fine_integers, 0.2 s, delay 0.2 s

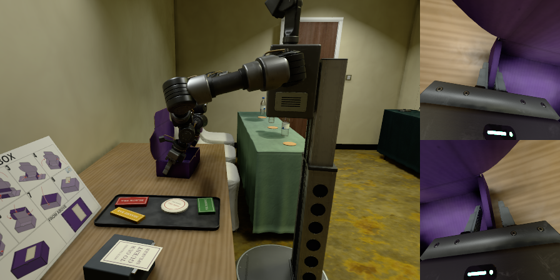R 565 -82 857, 48 1 -88, 5 -100 2, 37. L 562 155 851, 48 2 -88, 4 -100 0, 9. Base. Camera 146 1204 1299, 19 -95 -26, -98 -20 1
56462,-8177,85730,30374,810,7817,3676,56208,15452,85101,-30341,-522,-7684,923,0,0,0

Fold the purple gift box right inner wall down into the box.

56436,-8351,85942,30379,804,7785,2776,56149,15507,85381,-30347,-500,-7673,2724,3,0,2
